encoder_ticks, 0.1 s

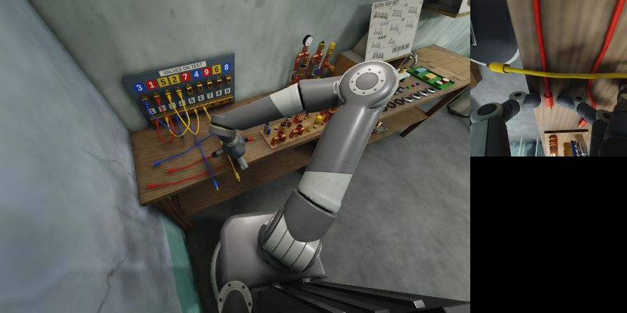R joints 43 51 79 130 -100 87 42, 459 66 4, 11 -28 -95, 97 23 5, 26, tips 0 -26 156, 30 125 157, 0 24 160, -30 125 157. Torso joints 634. Base. Camera 10 148 691, 56 -6 -83, -11 -99 0
2539,2629,2947,3533,913,3042,2521,26,0,-26,156,30,125,157,0,24,160,-30,125,157,634,0,0,2048

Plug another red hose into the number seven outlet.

2536,2631,2942,3534,906,3038,2530,19,0,-23,158,30,125,157,0,20,160,-30,125,157,634,0,0,2048
